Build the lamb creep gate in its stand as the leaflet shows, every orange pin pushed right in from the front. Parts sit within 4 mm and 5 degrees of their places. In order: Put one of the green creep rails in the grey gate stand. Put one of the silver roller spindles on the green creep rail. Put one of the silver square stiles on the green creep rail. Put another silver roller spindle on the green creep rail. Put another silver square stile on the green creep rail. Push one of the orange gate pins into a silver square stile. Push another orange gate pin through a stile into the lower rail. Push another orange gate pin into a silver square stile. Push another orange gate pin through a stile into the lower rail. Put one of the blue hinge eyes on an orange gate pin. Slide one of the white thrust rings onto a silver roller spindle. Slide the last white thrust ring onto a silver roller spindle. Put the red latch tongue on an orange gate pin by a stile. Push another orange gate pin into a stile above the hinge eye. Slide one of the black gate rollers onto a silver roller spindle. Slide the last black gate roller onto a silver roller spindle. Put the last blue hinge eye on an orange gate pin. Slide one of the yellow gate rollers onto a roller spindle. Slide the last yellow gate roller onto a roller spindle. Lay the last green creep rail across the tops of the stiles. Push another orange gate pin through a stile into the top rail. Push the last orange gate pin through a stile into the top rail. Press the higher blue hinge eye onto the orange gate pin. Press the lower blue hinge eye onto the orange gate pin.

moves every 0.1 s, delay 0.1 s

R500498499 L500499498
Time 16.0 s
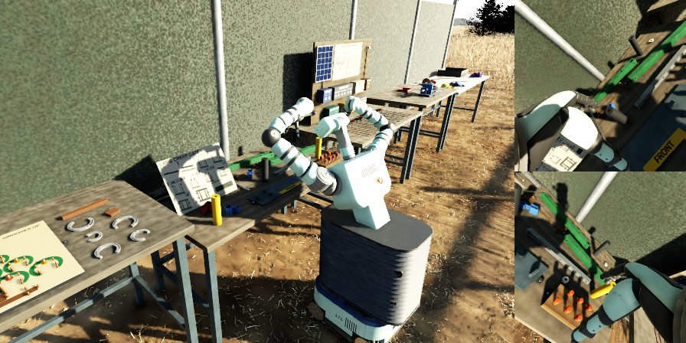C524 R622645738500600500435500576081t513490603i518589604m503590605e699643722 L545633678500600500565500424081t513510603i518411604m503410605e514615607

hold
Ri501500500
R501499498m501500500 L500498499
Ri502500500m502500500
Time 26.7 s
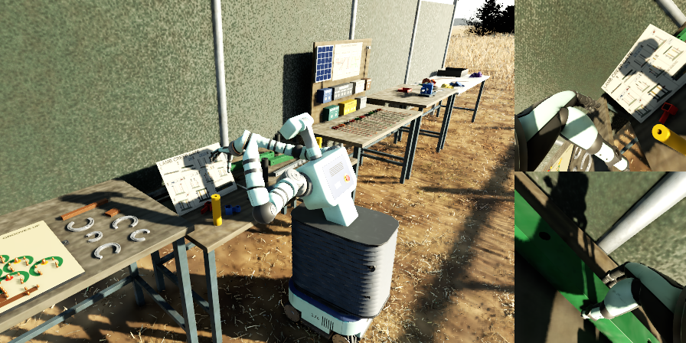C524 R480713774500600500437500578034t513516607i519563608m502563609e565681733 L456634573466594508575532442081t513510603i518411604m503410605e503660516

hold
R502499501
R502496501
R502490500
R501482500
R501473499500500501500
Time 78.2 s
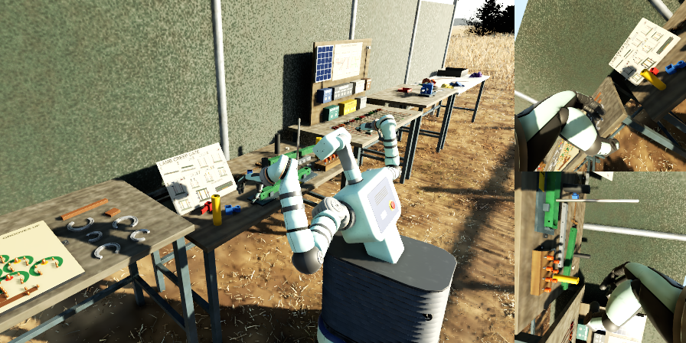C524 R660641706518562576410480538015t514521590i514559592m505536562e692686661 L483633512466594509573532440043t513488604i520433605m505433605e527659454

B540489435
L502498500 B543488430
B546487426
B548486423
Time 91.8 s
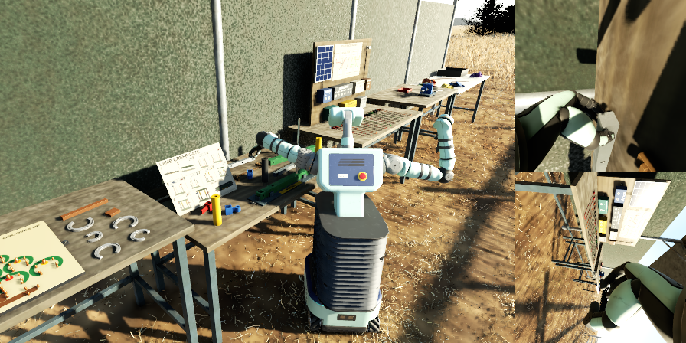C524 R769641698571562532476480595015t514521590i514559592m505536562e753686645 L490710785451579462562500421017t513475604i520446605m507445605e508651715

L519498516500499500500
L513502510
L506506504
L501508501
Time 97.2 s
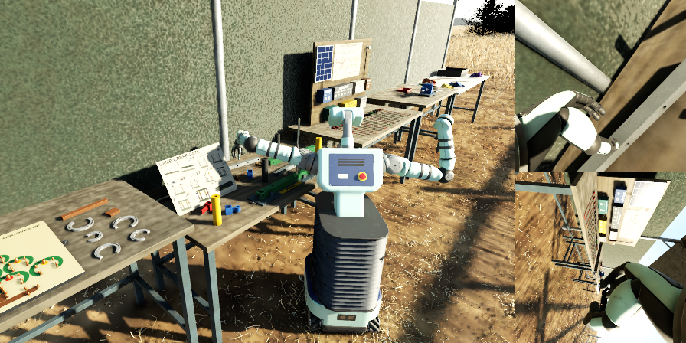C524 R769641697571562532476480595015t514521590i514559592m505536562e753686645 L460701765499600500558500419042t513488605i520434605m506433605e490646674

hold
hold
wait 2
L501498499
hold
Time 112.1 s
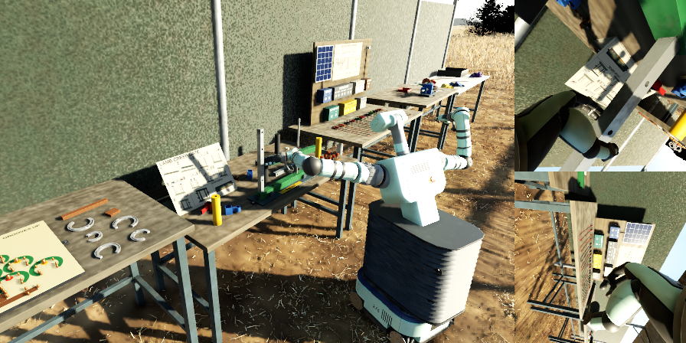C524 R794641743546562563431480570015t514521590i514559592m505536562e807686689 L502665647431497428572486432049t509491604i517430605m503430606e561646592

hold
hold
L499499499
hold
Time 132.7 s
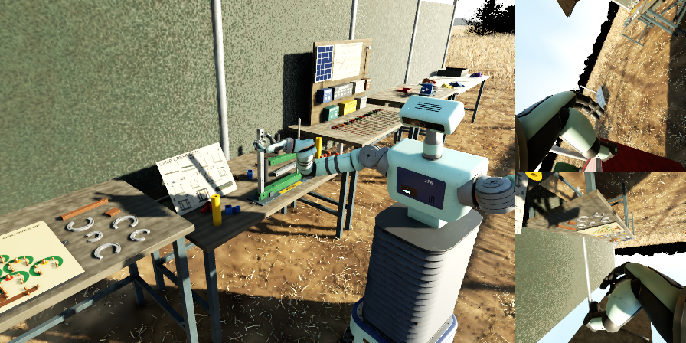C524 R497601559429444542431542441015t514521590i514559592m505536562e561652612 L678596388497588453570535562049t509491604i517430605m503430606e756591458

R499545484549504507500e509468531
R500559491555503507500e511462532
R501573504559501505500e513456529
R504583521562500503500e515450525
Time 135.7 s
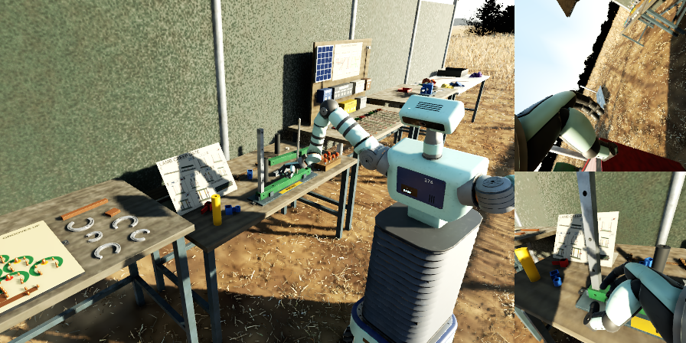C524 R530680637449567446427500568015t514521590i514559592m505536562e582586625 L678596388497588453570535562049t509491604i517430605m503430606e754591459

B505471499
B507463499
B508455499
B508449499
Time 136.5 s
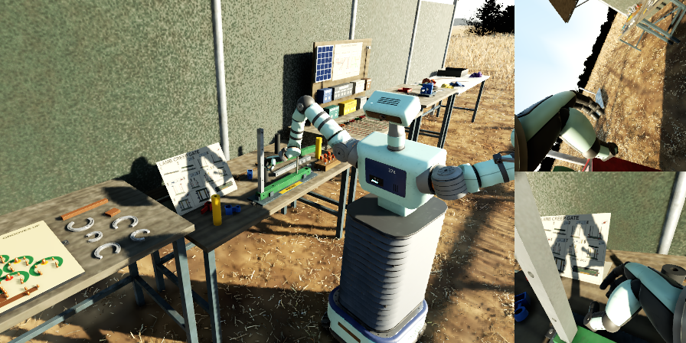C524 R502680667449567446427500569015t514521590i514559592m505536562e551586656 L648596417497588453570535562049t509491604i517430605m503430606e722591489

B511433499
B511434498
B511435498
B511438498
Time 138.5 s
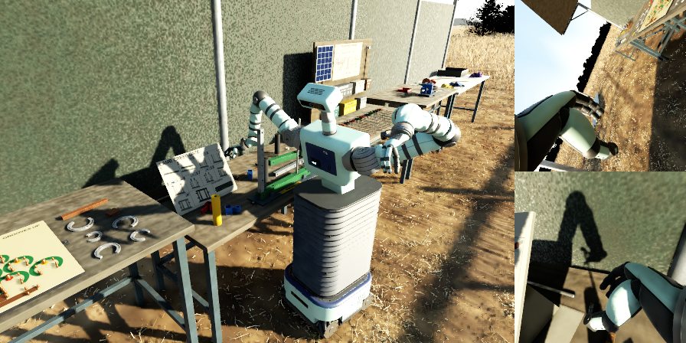C524 R447686718449567447428500569014t514521590i514558592m505536562e502592708 L595596467496588453571535561049t509491604i517430605m503430606e674591535

R469534498
R468535498
R468535498500500501500
R469533498
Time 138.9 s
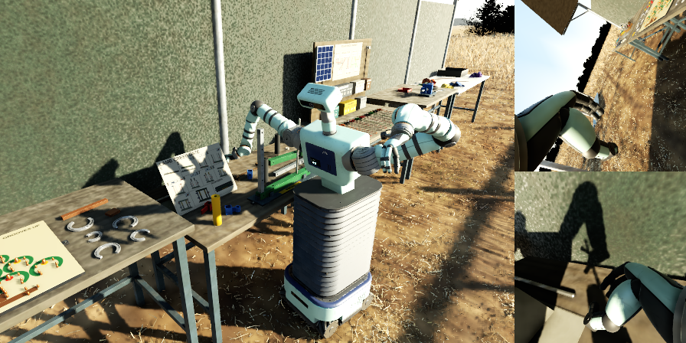C524 R433702717449567446428501569014t514521590i514558592m505536562e499611714 L595596467496588453571535561049t509491604i517430605m503430606e674591535

R475527498
R483519498
R491508499
hold
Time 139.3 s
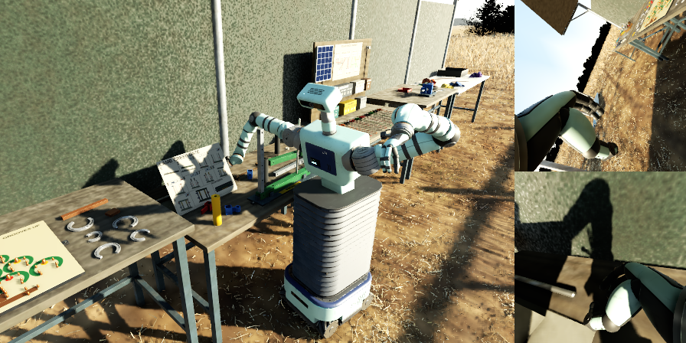C524 R423714716449567446428500569014t514521590i514558592m505536562e497623716 L595595467496588453571535561049t509491604i517430605m503430606e674591535

hold
hold
hold
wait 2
R501498501
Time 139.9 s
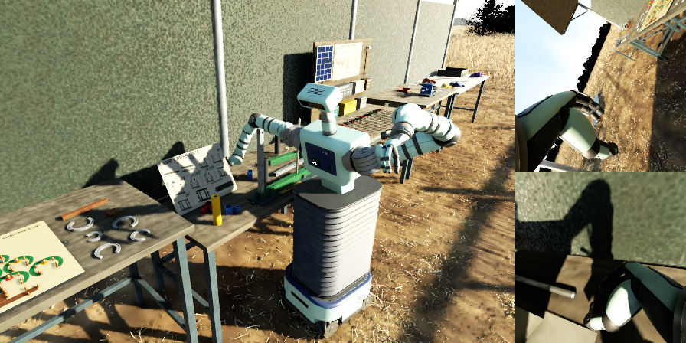C524 R423714716448567446428500569014t514521590i514558592m505536562e497623716 L595595467496588453571535561049t509491604i517430605m503430606e674591535

L502499500
hold
hold
R492502492
R484505484500499500500
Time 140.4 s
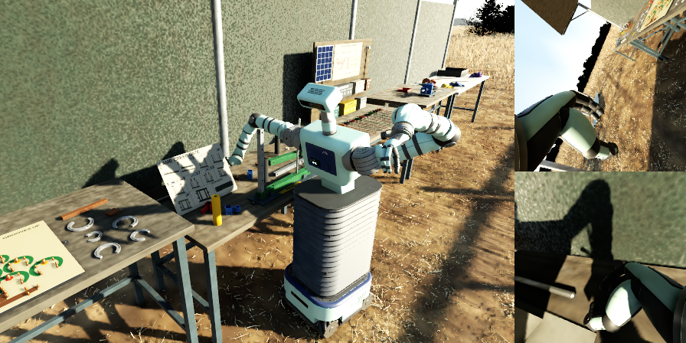C524 R422714716448567446428500569014t514521590i514558592m505536562e497624716 L595595467496588453571535561049t509491604i517430605m503430606e674591535

R482506481
R482506481500499500500
R484505483
R487504485
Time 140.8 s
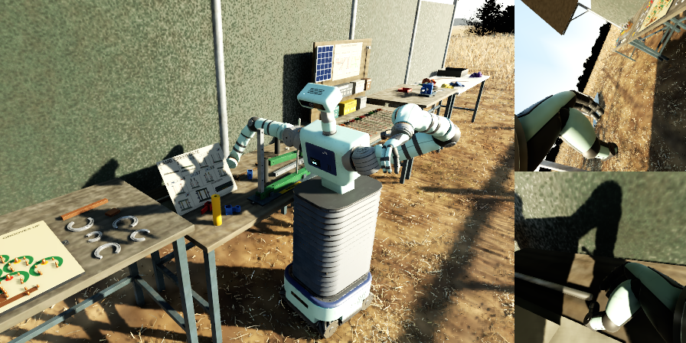C524 R414717708449567445427500568014t514521590i514558592m505536562e494630714 L595596467496588453571535561049t509491604i517430605m503430606e674591535

R491503488
R494501493
R497501496
hold
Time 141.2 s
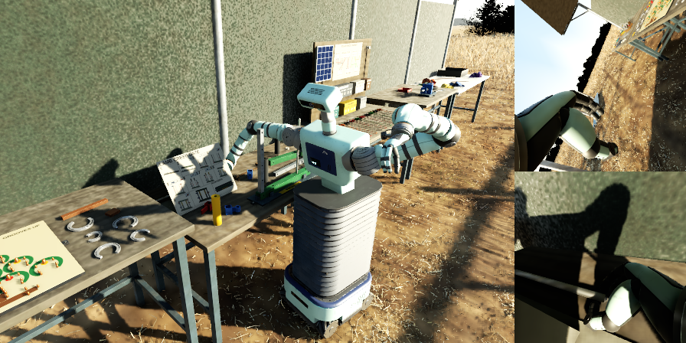C524 R410719704449567446427500568014t514521590i514558592m505536561e493633713 L595595467496588453571535561049t509491604i517430605m503430606e674591535

Rt500501501
Rt499501501m500501501
hold
Rt499504500i500496500
Rt500505500i501495500
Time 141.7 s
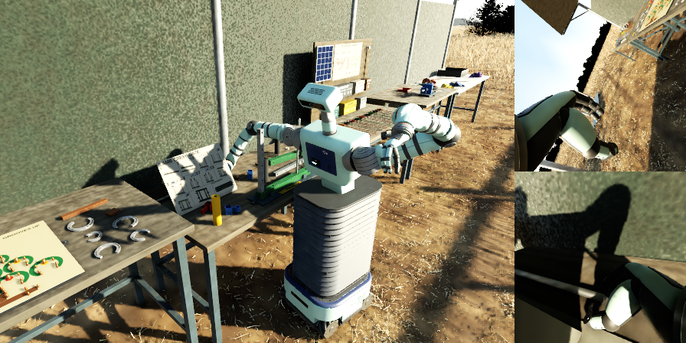C524 R410719704450567445427500568013t515522591i514557592m505537563e493633713 L595596467496588453571535561049t509491604i517430605m503430606e674591535

Ri501495500
Ri501495500
R501499500i500495500
Rt499502500i500495500
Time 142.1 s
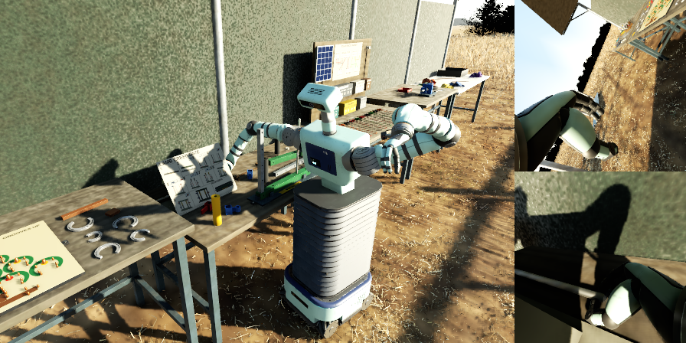C524 R410719703449567446427500568006t515526591i515551592m505537563e493633713 L595596467496588453571535561049t509491604i517430605m503430606e674591535

Rt499503500i500495500
Ri500495500
Rt499501498i500498498m500499499
Rt500505496i501495496m500500497
Rt501509494i502491494m500500497
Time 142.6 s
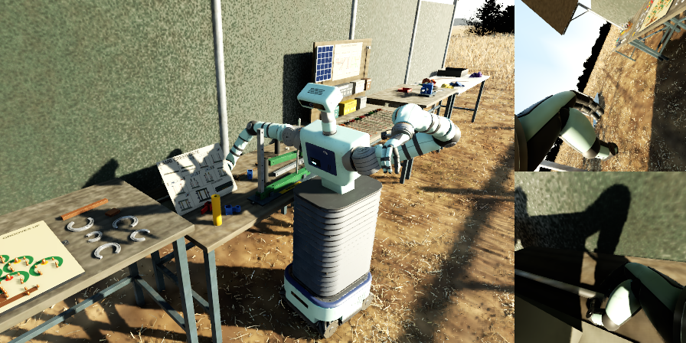C524 R410719703449567446427500568003t515527590i515547591m505537562e493633713 L595596467496588453571535561049t509491604i517430605m503430606e674591535

Rm500500497
Rt500507497i501493497m500500497
hold
Rt500507498m500500497
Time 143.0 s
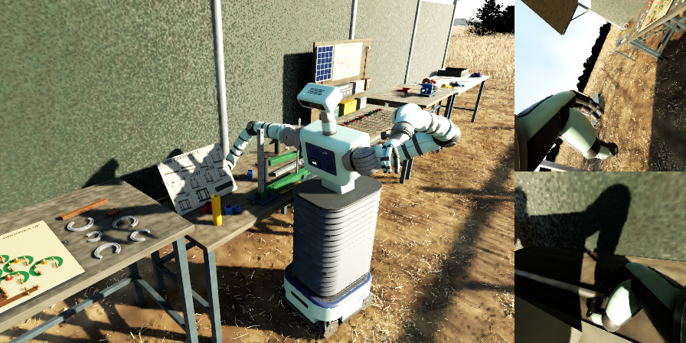C524 R410719704449567446427500568002t515527590i516547591m505537558e493633713 L595596467496588453571535561049t509491604i517430605m503430606e674591535

hold
Rt500505498i501495498m500500498
Rt500504498i501496498m500500498
Rm500500498
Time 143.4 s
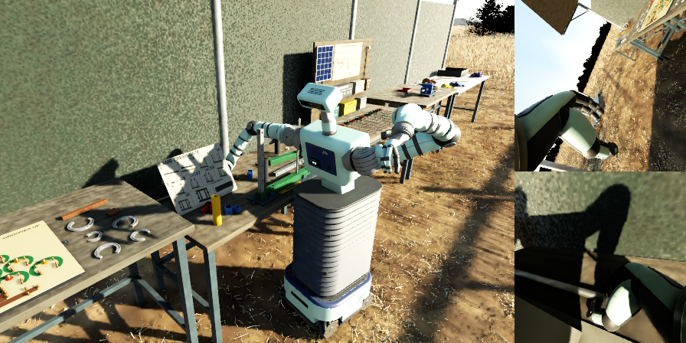C524 R410719704449567446427500568002t515527590i516547591m505537555e493633713 L595596467496588453571535561049t509491604i517430605m503430606e674591535

Rm500500498
R501498500m500501498
R501497500
R501495501
R502491502
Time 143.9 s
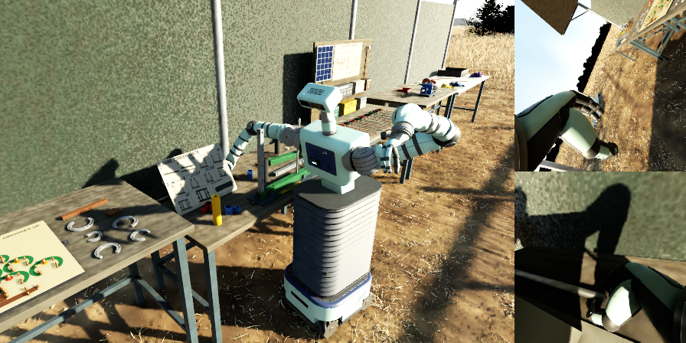C524 R410719704449567446427500568003t515527590i516547591m505538553e493633713 L595596467496588453571535561049t509491604i517430605m503430606e674591535

R505489504
R509492508
R514495514t501505498i501495497
R520497520t501506498i501494497
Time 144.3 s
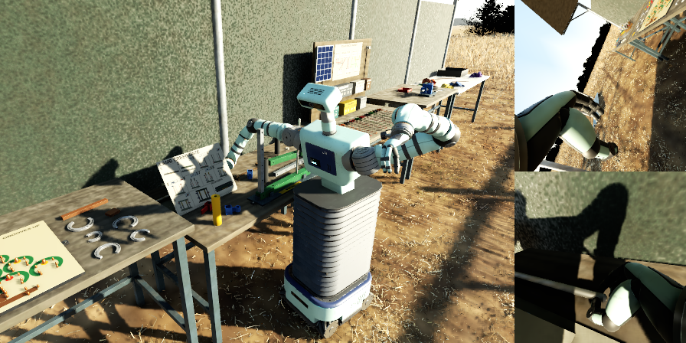C524 R413716707449567446427500568003t515527590i516547591m505538553e495629714 L595596467496588453571535561049t509491604i517430605m503430606e674591535

R524498525t501508497i501493496
R526498527t501509496i501492495
R526498527t501510496i502491495
R525498527t501510495i502490494
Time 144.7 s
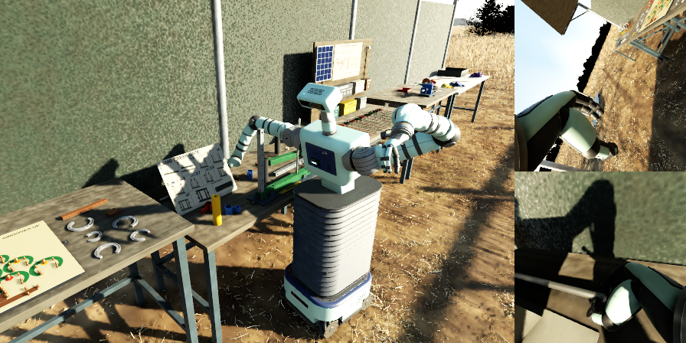C524 R424716719449567446427500568002t515528590i516547592m505538553e498625717 L595595467496588453571535561049t509491604i517430605m503430606e674591535

R526498527
R526498527
R526498527
R526497527
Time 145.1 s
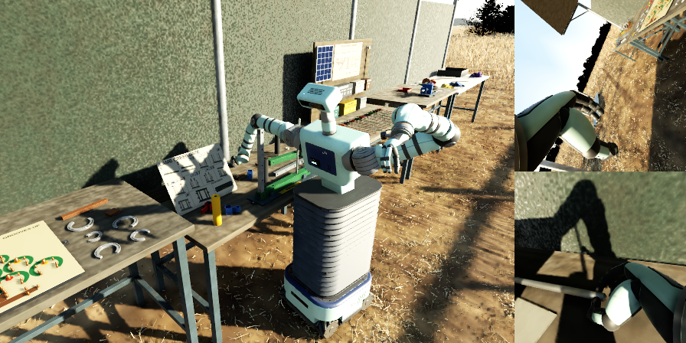C524 R436716731449567445427500568002t515528590i518547592m505538553e500624719 L595595467496588453571535561049t509491604i517430605m503430606e674591535

R525497527
R526498527
R526499527
R526499527
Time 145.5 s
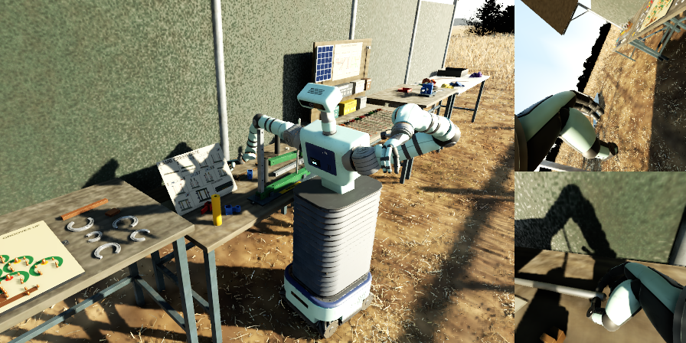C524 R447716742450567445427500568002t515528590i518547592m505538553e503625721 L595595467496588453571535561049t509491604i517430605m503430606e674591535

R526498527
R526498527
R526498526
R526498526e508511506
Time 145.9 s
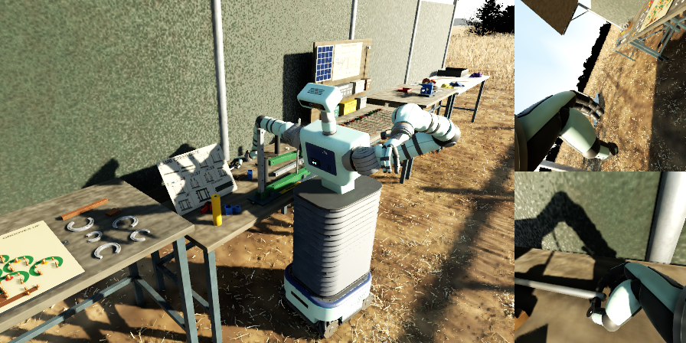C524 R458716754450567445427500568002t515528590i518547592m505538553e508629724 L595595467496588453571535561049t509491604i517430605m503430606e674591535

R526498527t503510495i500489493
R526498527
R525498527
R524498525i502490494
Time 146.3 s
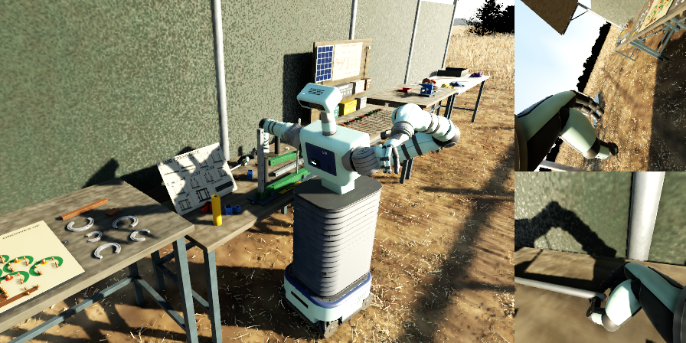C524 R470716766450567445426501568002t516528590i515547592m505538553e514635727 L595595467496588453571535561049t509491604i517430605m503430606e673591535

R521498521
R516499516
R511501511
R506505505i500489492
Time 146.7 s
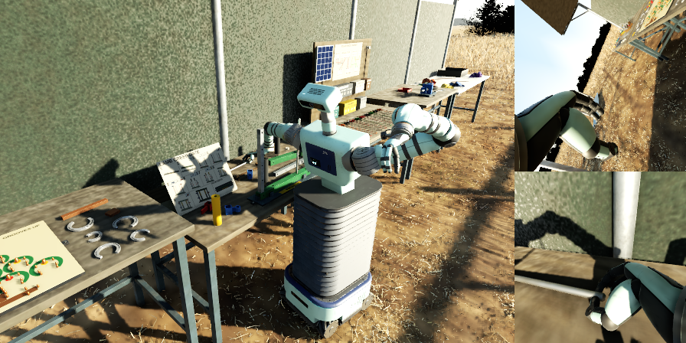C524 R477717774450567445427501568003t517527591i518547592m505538553e520641730 L595595467496588453571535561049t509491604i517430605m503430606e673591534

R502506501
R501503500
Ri502490494
hold
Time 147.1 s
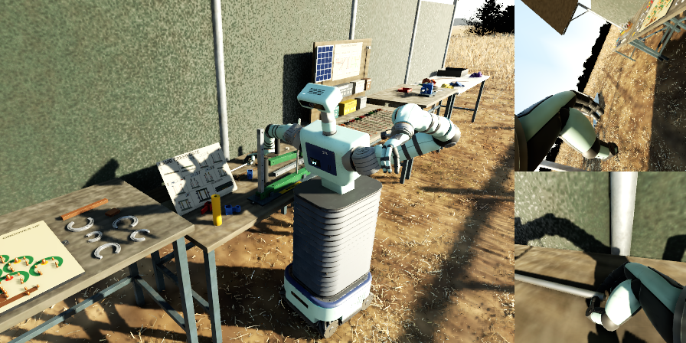C524 R477719774450567445427500568002t517528590i515547591m505538553e521644730 L595596467496588453571535561049t509491604i517430605m503430606e673591534

hold
Rt500507497i501493496
R501499500t500502499i500498499
Rt500499500i500501500
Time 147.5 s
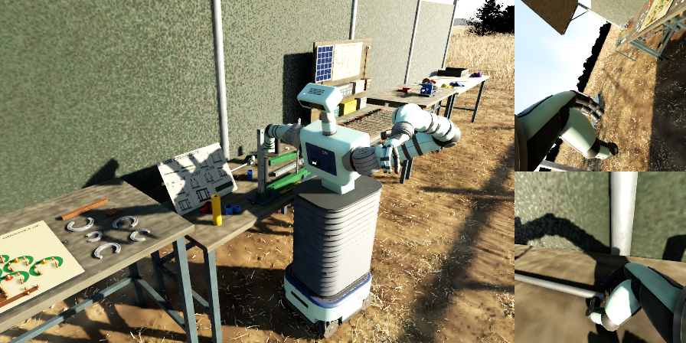C524 R477719774450567445427500568003t516527590i515547592m505538553e521644730 L595596467496588453571535561049t509491604i517430605m503430606e673591534

Rt500498500i500502500
Rt501498500i500502500
Rt500498500i499503500
Rt499493500i498510500m500499502
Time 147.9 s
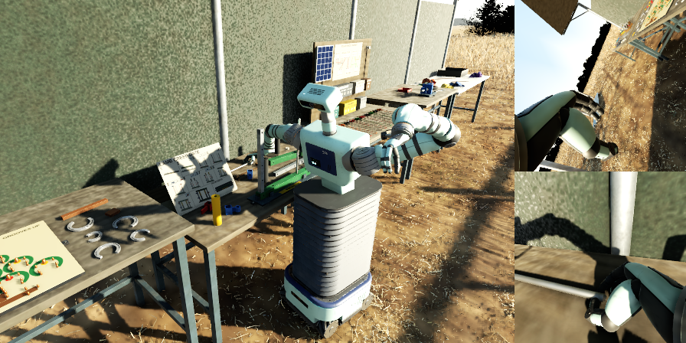C524 R477719774450567445427500568006t517525590i515549591m505538553e521644730 L595596467496588453571535561049t509491604i517430605m503430606e673591534

Rt498493501i498513500m500499505
Rt498496500i498513500
Rt499500500i499509500m500500505
R500498501m500500506
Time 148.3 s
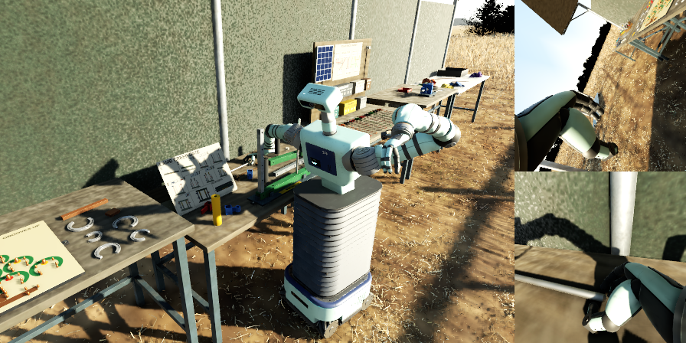C524 R477719774450567445427500568018t515519591i514561590m505537558e521644730 L595596467496588453571535561049t509491604i517430605m503430606e673591534

R501494501t499504499i500497500m500500504
R502487502t500507498i501490499m500500499
R504476503t500510497i502487497
R501471501t500498501i500500501m500500501
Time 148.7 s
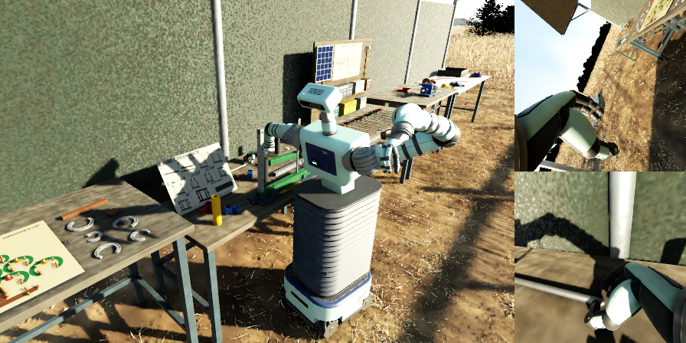C524 R478714775450567446427500568008t514525589i515554590m505537560e520638730 L595595467496588453571535561049t509491604i517430605m503430606e673591534

R490475493
R478482484501500500500m500500502
R467487475502500499500m500500501
R462489468504499497500
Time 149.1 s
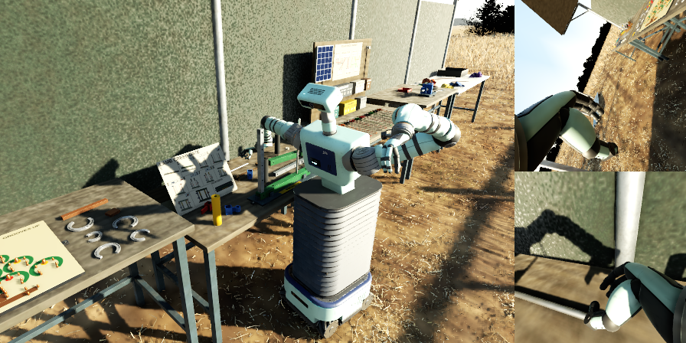C524 R469706768450568447427499568014t514521591i514559591m505537562e511627726 L595595467496588453571535561049t509491604i517430605m503430606e673591535

R463487463507499495500
R469486463508499493500
R478488469507498493500
R486491479505498495500
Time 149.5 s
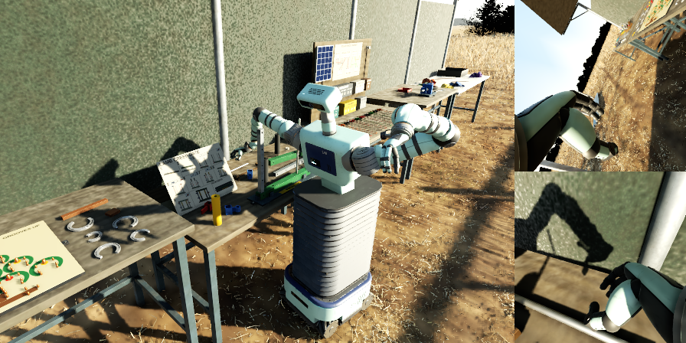C524 R455702754457578454426499567015t514520591i514559591m505537562e502612717 L595596466496588453571535561049t509491604i517430605m503430606e673591535

R494494490
hold
R501499501500500500500
hold
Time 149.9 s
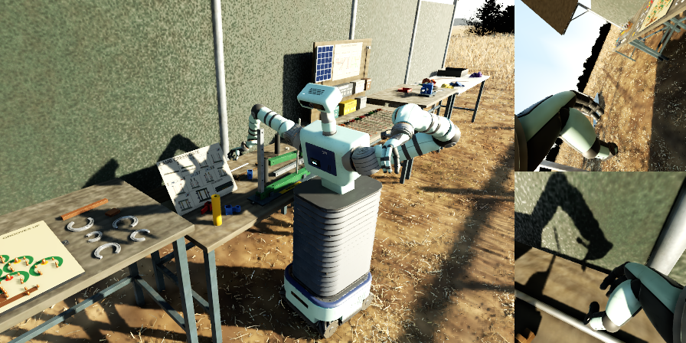C524 R453701751459580456426499567015t514520591i514559591m505537562e501609716 L595595467496588453571535561049t509491604i517430605m503430606e674591535

hold
R501500500 L501501499
R501506500e497507498 L500507499e498508497
R501513500500500499500e493516495 L499515499e496521494
R500516500e491521492 L499518499e496530492
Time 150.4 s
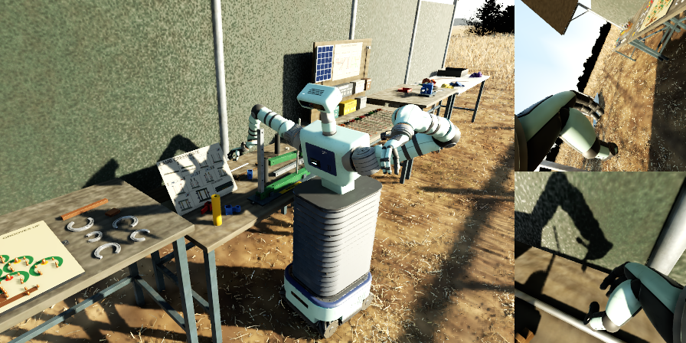C524 R453703751460580456426499567015t514520591i514559591m505537562e500613715 L595598467496588453571535561049t509491604i517430605m503430606e673596533

R500512499e491518493 L502513499e497529492
R501505500500500501500e495510495 L505504501e499519495
L505497503e500507498
R502497501
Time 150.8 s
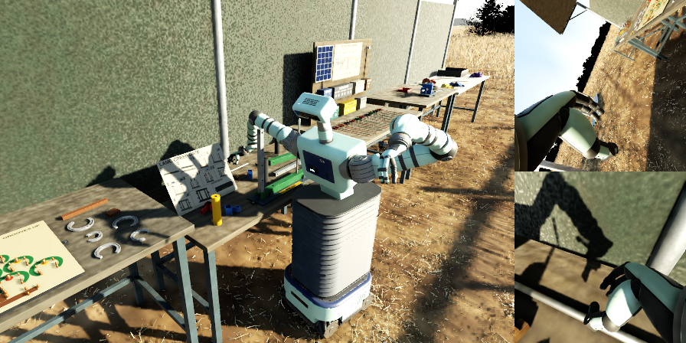C524 R453708751460580456426499567015t514520591i514559591m505537562e497618713 L595603466496588453571535561049t509491604i517430605m503430606e672605531

L502499501
hold
R500499499i500499500
R496497493502500499500
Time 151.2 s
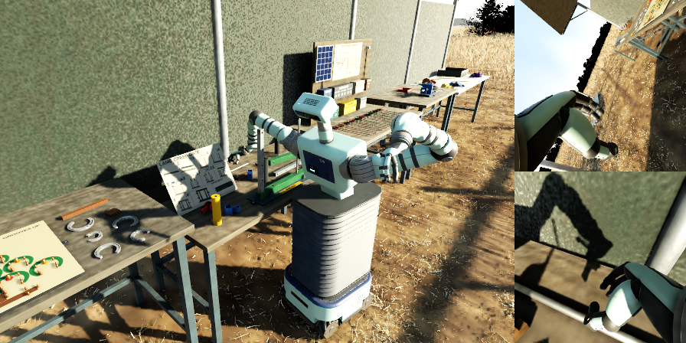C524 R453708751460580456426499567015t514520591i514559591m505537562e497618713 L595603467496588453571535561049t509491604i517430605m503430606e672605531

R491494484504500497500
R485492473506499495500t500501500
R479492463507499493500e492475478
R476494458507499493500
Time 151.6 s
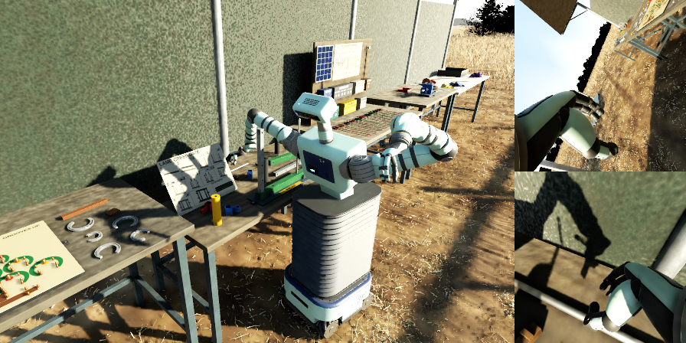C524 R447706742465585461425499566014t514521591i514558591m505537562e493610705 L595603467496588453571535561049t509491604i517430605m503430606e672604531

R476496458506499494500
R479499465503499496500
R483500475502499498500
R490500486
